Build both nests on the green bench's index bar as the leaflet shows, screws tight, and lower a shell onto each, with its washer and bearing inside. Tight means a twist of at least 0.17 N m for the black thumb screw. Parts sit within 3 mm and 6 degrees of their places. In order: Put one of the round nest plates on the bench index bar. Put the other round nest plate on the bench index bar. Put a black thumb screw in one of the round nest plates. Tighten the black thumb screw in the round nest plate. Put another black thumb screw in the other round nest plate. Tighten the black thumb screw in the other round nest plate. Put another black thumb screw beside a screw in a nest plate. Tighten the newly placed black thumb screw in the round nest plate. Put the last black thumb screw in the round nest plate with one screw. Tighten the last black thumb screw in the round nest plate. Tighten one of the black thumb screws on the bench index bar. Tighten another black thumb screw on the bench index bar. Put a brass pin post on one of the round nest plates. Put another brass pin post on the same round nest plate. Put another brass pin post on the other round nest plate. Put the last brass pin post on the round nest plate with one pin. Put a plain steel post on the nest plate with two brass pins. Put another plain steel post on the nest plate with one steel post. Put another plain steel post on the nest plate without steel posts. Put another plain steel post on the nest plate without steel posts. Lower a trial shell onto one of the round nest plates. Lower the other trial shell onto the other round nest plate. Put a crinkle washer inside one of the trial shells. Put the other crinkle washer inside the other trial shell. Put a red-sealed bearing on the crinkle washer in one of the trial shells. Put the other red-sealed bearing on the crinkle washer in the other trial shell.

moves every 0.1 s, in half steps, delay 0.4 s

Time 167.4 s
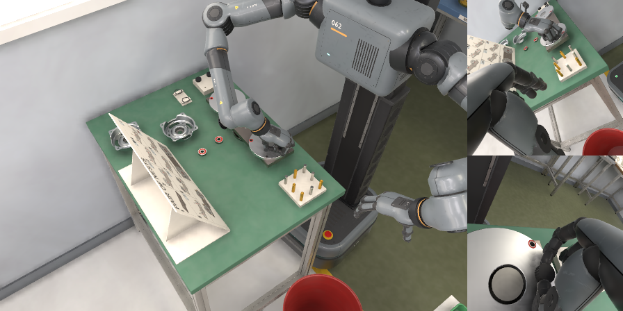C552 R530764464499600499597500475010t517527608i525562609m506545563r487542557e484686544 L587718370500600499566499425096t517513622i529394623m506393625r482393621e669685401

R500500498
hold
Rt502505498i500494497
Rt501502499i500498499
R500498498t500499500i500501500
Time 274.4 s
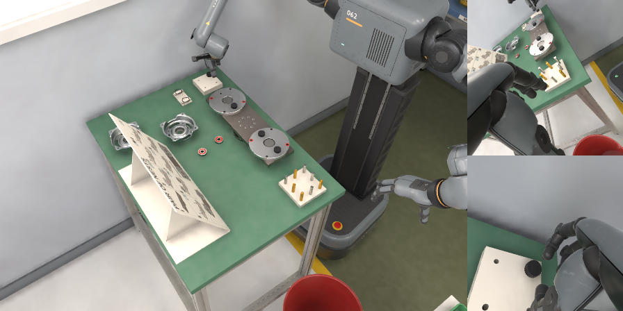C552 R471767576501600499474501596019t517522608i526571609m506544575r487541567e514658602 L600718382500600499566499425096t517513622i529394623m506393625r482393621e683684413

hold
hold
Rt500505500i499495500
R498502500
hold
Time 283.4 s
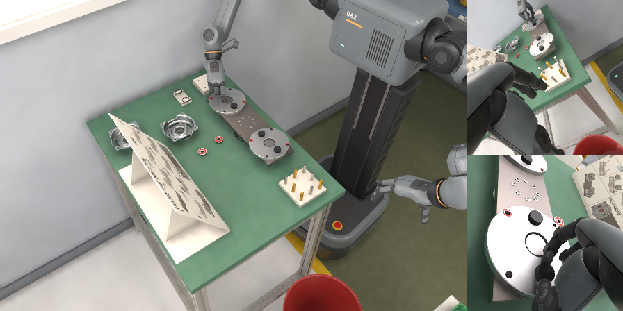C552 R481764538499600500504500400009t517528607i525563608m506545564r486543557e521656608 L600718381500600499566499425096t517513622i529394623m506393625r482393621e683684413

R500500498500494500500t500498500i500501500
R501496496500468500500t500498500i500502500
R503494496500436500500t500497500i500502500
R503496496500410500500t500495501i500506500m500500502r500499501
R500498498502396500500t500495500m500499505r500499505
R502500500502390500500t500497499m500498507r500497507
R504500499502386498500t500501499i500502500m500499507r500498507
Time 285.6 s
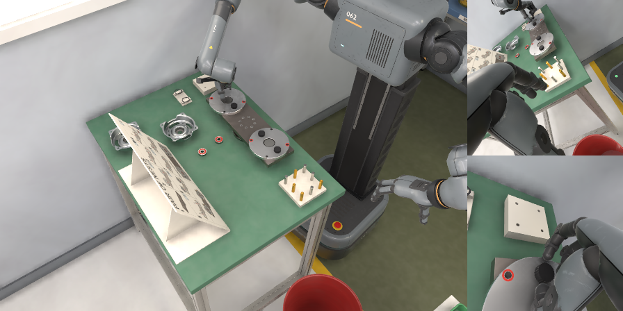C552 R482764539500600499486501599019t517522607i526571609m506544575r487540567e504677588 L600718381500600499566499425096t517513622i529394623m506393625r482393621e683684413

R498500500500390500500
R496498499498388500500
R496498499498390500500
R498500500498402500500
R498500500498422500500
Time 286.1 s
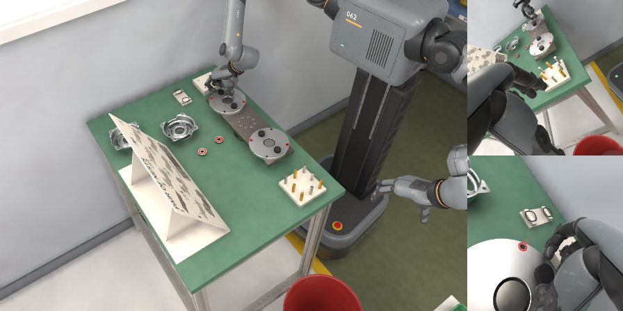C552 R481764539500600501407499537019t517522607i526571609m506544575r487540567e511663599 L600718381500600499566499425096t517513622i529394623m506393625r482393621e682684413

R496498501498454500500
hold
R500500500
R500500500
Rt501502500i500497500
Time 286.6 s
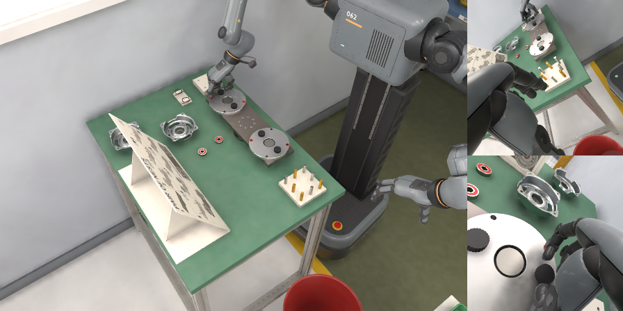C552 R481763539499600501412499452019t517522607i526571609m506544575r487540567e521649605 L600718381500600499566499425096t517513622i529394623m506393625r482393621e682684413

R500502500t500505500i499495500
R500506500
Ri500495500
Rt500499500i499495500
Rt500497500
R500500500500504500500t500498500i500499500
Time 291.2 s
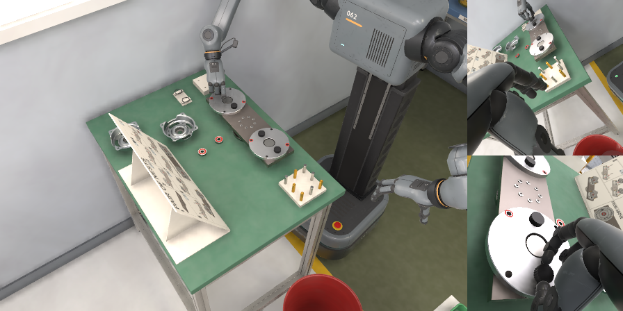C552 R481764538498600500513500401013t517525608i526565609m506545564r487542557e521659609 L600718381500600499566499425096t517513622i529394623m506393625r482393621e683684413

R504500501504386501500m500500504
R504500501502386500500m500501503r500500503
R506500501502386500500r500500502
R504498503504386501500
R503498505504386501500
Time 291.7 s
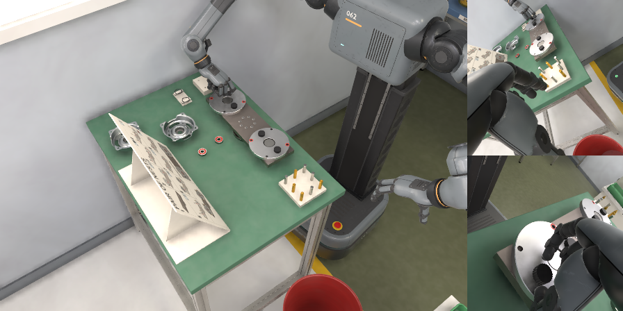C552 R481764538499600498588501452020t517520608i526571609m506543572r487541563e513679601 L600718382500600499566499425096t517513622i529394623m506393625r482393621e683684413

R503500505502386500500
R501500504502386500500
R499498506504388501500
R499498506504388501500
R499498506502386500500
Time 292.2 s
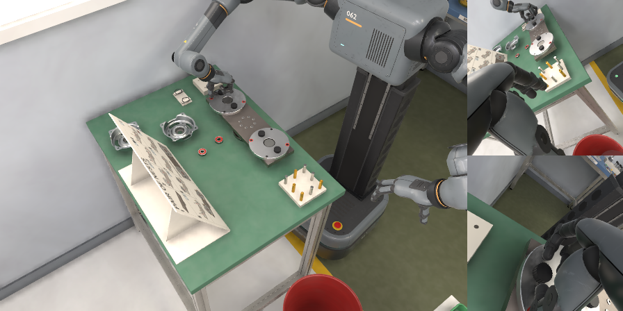C552 R482764538499600498585502552019t517522608i526571609m506544575r487540567e505684589 L600718381500600499566499425096t517513622i529394623m506393625r482393621e683684413

R497498504502386500500
R497498504502388502500
R497500504500390502500
R497500504500390500500
R498500502500388500500
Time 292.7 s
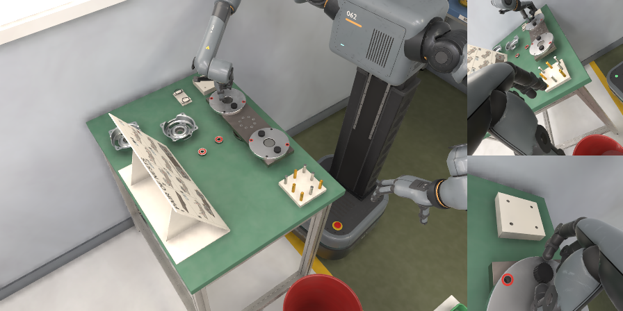C552 R482764539500600499496501600019t517522608i526571609m506544575r487540567e504677588 L600718381500600499566499425096t517513622i529394623m506393625r482393621e683684413

R498498502500388500500
R498500502500390500500
R496500499498392500500
R496498499498402500500
R496498499498422500500
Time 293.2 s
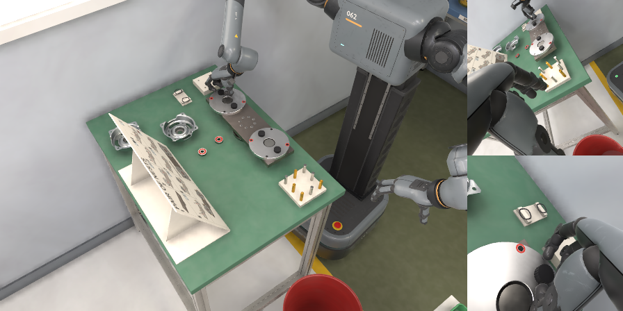C552 R481764539500600500411500546019t517522608i526571609m506544575r487540567e511663599 L600718381500600499566499425096t517513622i529394623m506393625r482393621e682684413

R498498500498454500500
R498500502
hold
hold
R498502500t501502500i500497500
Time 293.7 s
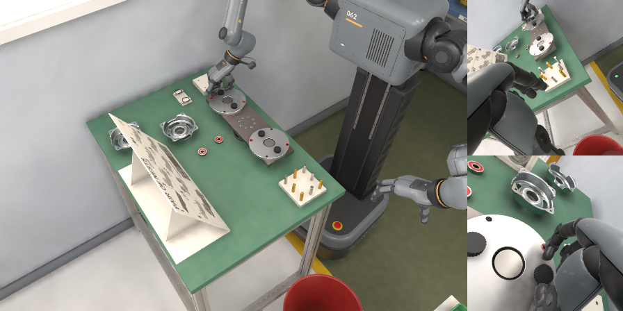C552 R481763539499600501410500456019t517522608i526571609m506544575r487540567e521648605 L600718381500600499566499425096t517513622i529394623m506393625r482393621e683684413

R500506500t500505500i499495500
Ri499495500
Ri500495500
Rt500497500i499495500
R498500500500506500500i499495500
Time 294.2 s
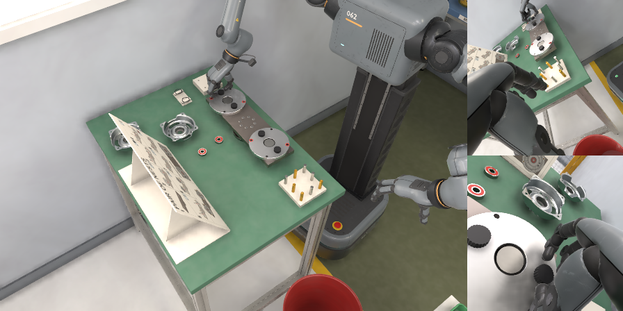C552 R481764539499600500413500450017t517523608i526569609m506544575r487540567e521648605 L600718381500600499566499425096t517513622i529394623m506393625r482393621e683684413

R500500502500532500500t500499499i500499499
R502500502500564500500t501503499i500498498m500500499r500500499
R502500502500590500500t501506498i500496497m500500497r500500497
R504500503500604500500t501507498i500494497
R504500501502610500500i500494497m500500497r500500497e452568465
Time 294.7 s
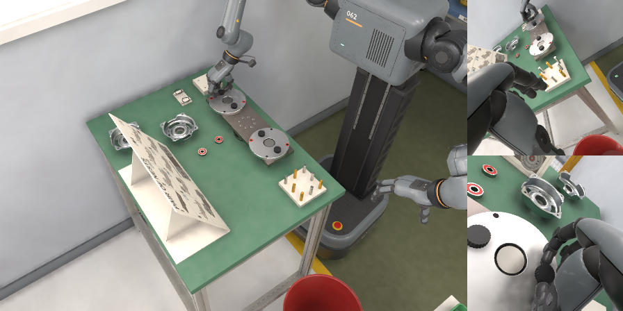C552 R481764539499600500411500454013t517523608i525562610m506544575r487540567e521648605 L600718381500600499566499425096t517513622i529394623m506393625r482393621e683684413

R504500501502612500500m500500497r500500497
R504500499502610500500t501507498i499492497m500500497r500500497
R504500499502612500500m500500497r500500497
R504500499500612498500m500500497r500500497
R505500497500610498500m500500497
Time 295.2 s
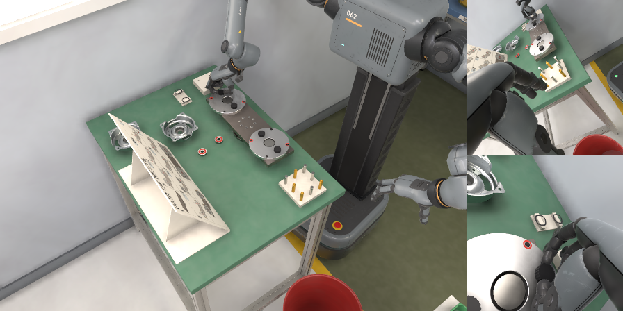C552 R481764540500600500409500541010t517527607i525562608m506544571r487540563e513660601 L600718381500600499566499425096t517513622i529394623m506393625r482393621e683684413

R505500497500610500500m500500497r500501497
R503500496500610500500
R503500496500612500500m500501498
R503500496500610500500m500501498r500501499
R501500496498610500500
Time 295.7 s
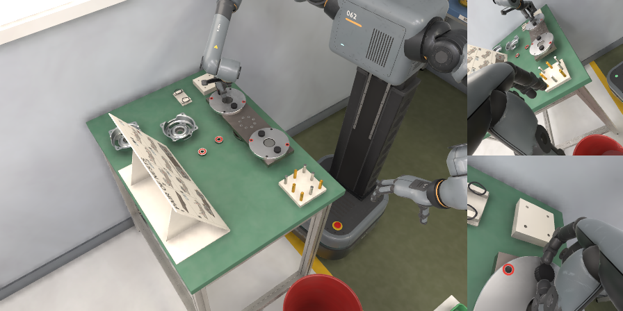C552 R482764539500600500491500600009t517528608i525562609m506544566r487540559e505676589 L600718381500600499566499425096t517513622i529394623m506393625r482393621e683684413

R501500496498610502500
R499500496500610502500
R499500496500610500500e519490537
R499500496498610500500
R498498498498612500500
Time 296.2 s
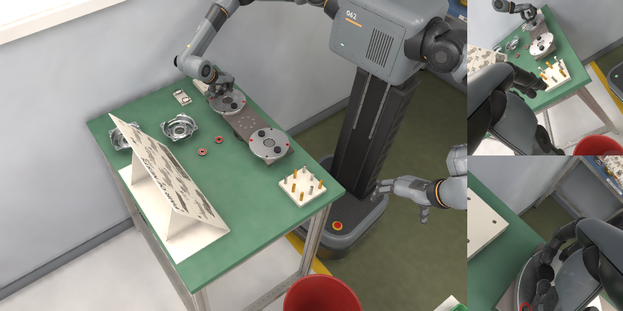C552 R482764538500600500582500558010t517528608i525562609m506545563r487542557e505685587 L600718381500600499566499425096t517513622i529394623m506393625r482393621e683684413

R496498497500610500500
R496498499500610500500
R496498499500610502500
R496498499500610502500
R498498500498596502500
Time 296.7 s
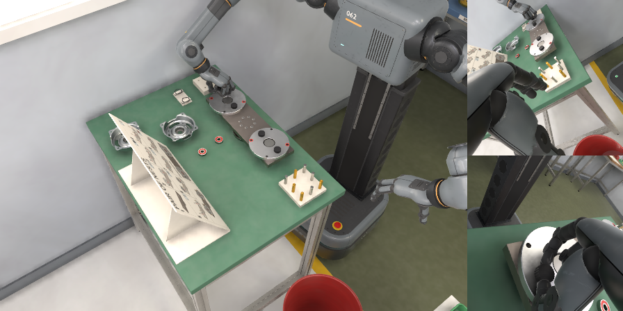C552 R482764538500600500591500458010t517528608i525562609m506545563r487542557e511682598 L600718382500600499566499425096t517513622i529394623m506393625r482393621e682684413

R498498500498578502500
R498500500500546500500
hold
Rt501505498i499493497r500501500
R498498498500500502500t502506497
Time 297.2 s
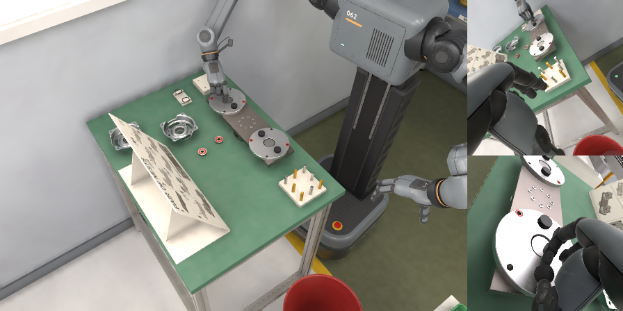C552 R481764538499600500517500401010t517528608i525562609m506545563r487542557e521664609 L600718382500600499566499425096t517513622i529394623m506393625r482393621e683684413

Ri500492496
hold
Rt501505498i500494497
Rt500502499i500498499
Rt500499500i500501500
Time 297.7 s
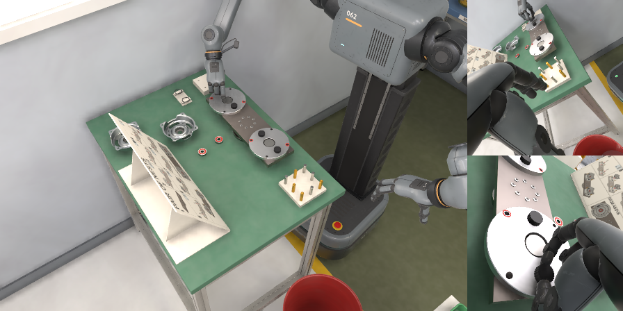C552 R481764538499600500503500400010t517527608i525562609m506545563r486543557e522657609 L600718382500600499566499425096t517513622i529394623m506393625r482393621e683684413

R500498498i500501500
R500496498500492500500t500498500i500502500
R501496496500466500500t500497500i500502500
R503496496500436500500t500494500i501507500m500500502r500499501
R502498498500410500500t500494500m500499505r500499505
R502500500502392500500t500496499m500498507r500497507
R504502501502386500500t500501499m500499508r500498507
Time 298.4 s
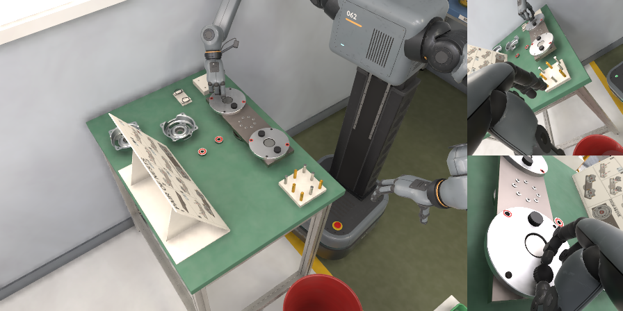C552 R481764538499600500508500400013t517525608i526564609m506545563r486543557e522657609 L600718381500600499566499425096t517513622i529394623m506393625r482393621e683684413

R504502501504386499500m500500506r500499505
R506500501504386499500m500501504r500500503
R506498501502386500500
R504500503502386500500t500501500m500500501r500500501
R504500503504388501500
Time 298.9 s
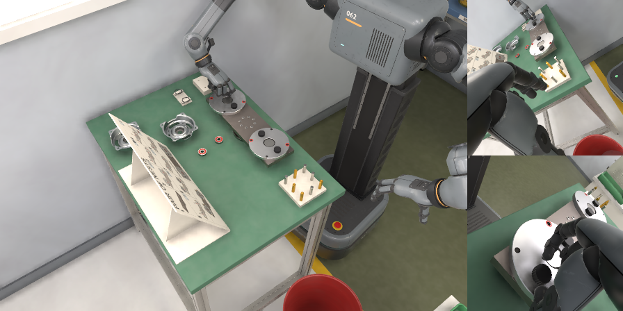C552 R481764538498600498583501444020t517520608i526571609m506543572r487540564e516676605 L600718382500600499566499425096t517513622i529394623m506393625r482393621e683684413

R504500503502386500500
R502498502502386500500
R501498504504388501500
R501500506502386500500
R499500506502386500500
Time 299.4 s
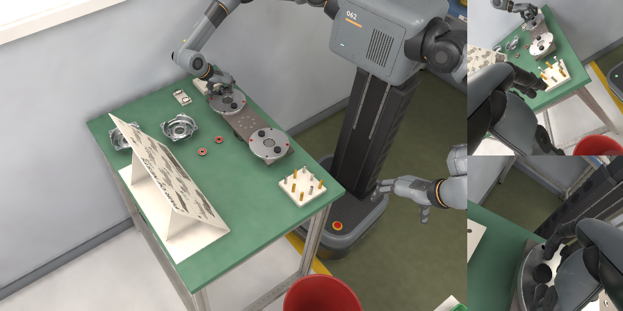C552 R482764538499600498590502543019t517522607i526571609m506544575r487540566e507684590 L600718381500600499566499425096t517513622i529394623m506393625r482393621e683684413

R499498506502386500500
R499498504502388500500
R497500504502388502500
R498500502500388502500
R498500502500390500500
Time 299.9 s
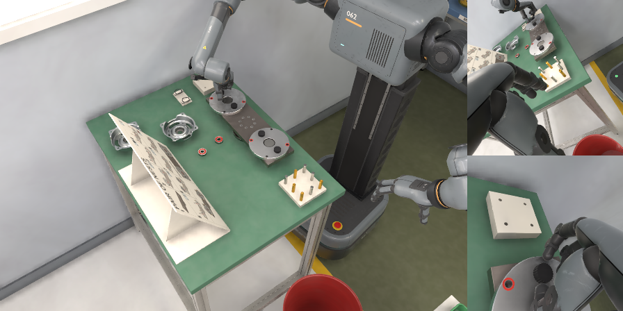C552 R482764539500600499507501600019t517522607i526571609m506544575r487540566e504680588 L600718381500600499566499425096t517513622i529394623m506393625r482393621e683684413

R498498502500390500500
R496498501500390500500
R496500501500390500500
R498500500498390500500
R498498500498402500500
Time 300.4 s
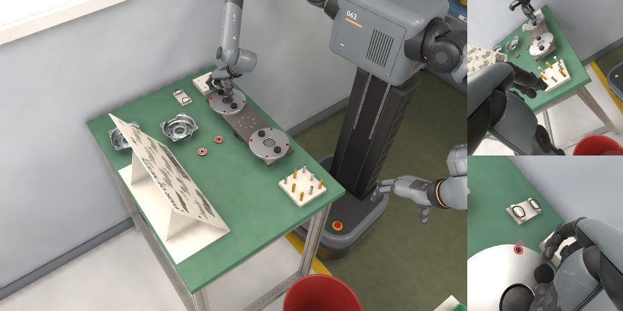C552 R482764539500600500417500555019t517522607i526571609m506544575r487540566e509667596 L600718381500600499566499425096t517513622i529394623m506393625r482393621e682684413

R498498502498420500500
R496500501498454500500
hold
R498500500
hold
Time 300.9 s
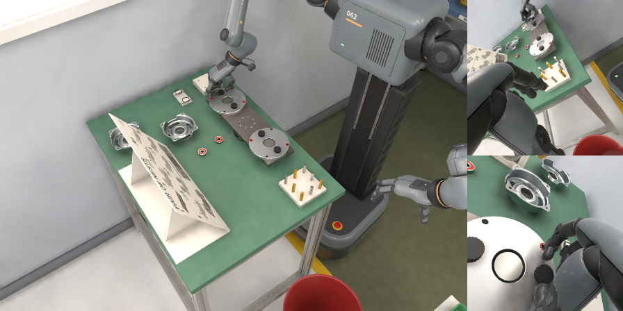C552 R481763539499600502408500462019t517522607i526571609m506544575r487540566e520650605 L600718381500600499566499425096t517513622i529394623m506393625r482393621e682684413

R500500500t500502500i500497499
R500504500t500505500i499495499
R500506500i499495500
Ri500495500
Rt500499500i500495500
Rt500497500i499495500
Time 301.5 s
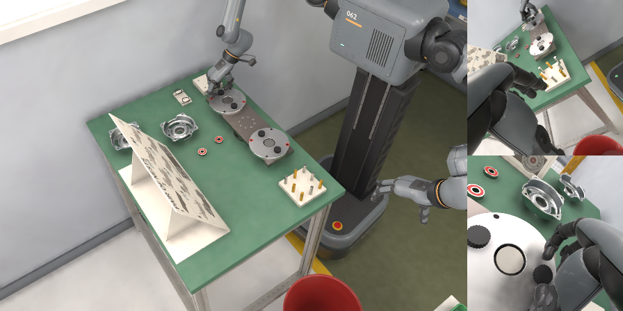C552 R481763539499600501413499450018t517522607i526570609m506544575r487540566e521647605 L600718381500600499566499425096t517513622i529394623m506393625r482393621e683684413

R500500500500504500500t500498500i500499500
R500502500500532500500t501505498i500495497m500500499r500500499
R502500502500564500500t501511497i499491495m500500497r500500497
R504500503500588500500t502516494i499487492
R504500503500604500500t502514495m500500497r500500497
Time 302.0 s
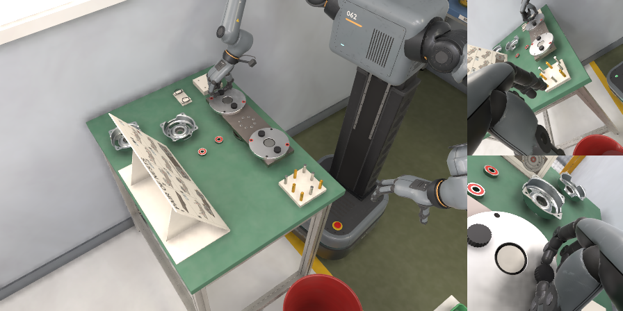C552 R481764539499600500413499451012t517525607i525563609m506544575r487540566e521648605 L600718381500600499566499425096t517513622i529394623m506393625r482393621e683684413

R504500501500610500500t502515495i499484492m500500497r500500497
R504500501500614500500m500500497r500500497e452570455
R504500501500612498500i499484491m500500497r500500497
R504500499502610498500t503515494m500500497r500500497
R506500499502612498500
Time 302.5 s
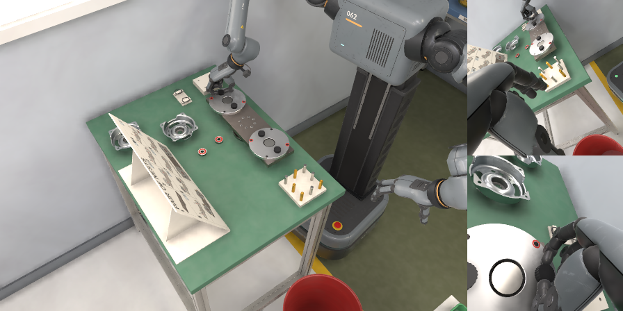C552 R481764539500600500401500510009t517527607i525562609m506544572r487540563e516656603 L600718381500600499566499425096t517513622i529394623m506393625r482393621e683684413

R506500497500612500500m500500497r500501498
R505500497500612500500
R505500497498610500500
R503500494498610500500m500501498r500501499
R503500494498610500500
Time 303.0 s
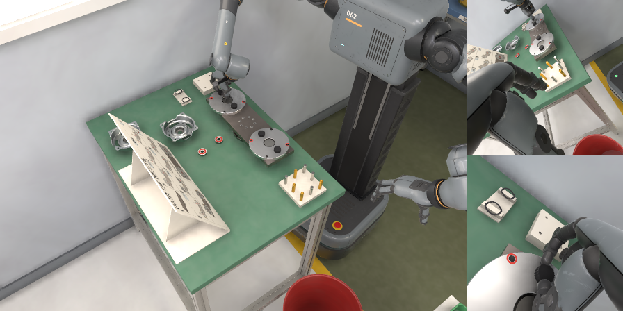C552 R482764539500600500460500592009t516528608i525562609m506544567r487540559e505674591 L600718381500600499566499425096t517513622i529394623m506393625r482393621e683684413

R501500494500610500500
R501500494500610500500
R501500496498610500500
R499500496498610502500
R499500496500610502500
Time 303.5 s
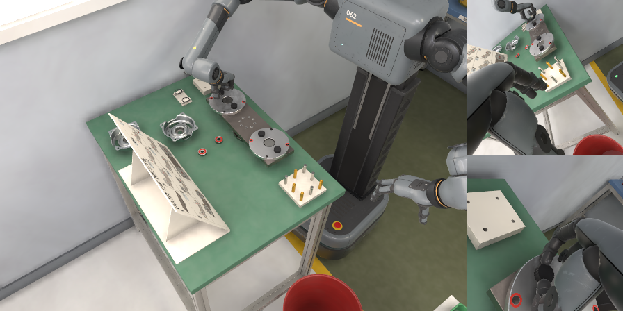C552 R482764539500600500560500580009t517528608i525562609m506545564r487542557e504683587 L600718382500600499566499425096t517513622i529394623m506393625r482393621e683684413

R498500498500610500500
R496500497500612500500
R496498497500610500500
R496498499500610502500
R496498499500608502500
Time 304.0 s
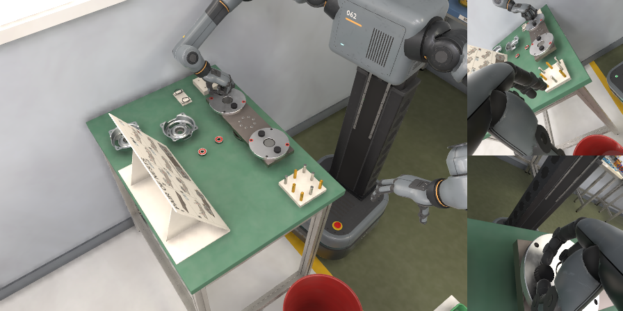C552 R482764538499600500599501488010t517528608i525562609m506545563r487542557e510684595 L600718382500600499566499425096t517513622i529394623m506393625r482393621e682684413

R496498499500596502500
R496498499500578502500
R496498499500546500500t504511495i499487492r500501499
R494500497500518500500
R494500497t506512495i499486491
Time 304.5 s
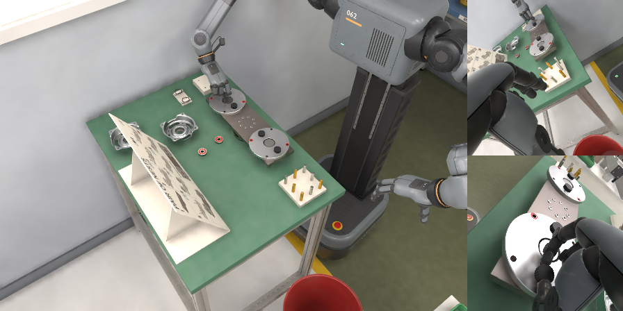C552 R481764538499600500540500408009t516528608i525562609m506545563r487542557e520669609 L600718382500600499566499425096t517513622i529394623m506393625r482393621e683684413

Rt505514494i499485491
Ri499484490
Rt504512496i499487493
Rt502505498i500495497
Rt500499500i500501500
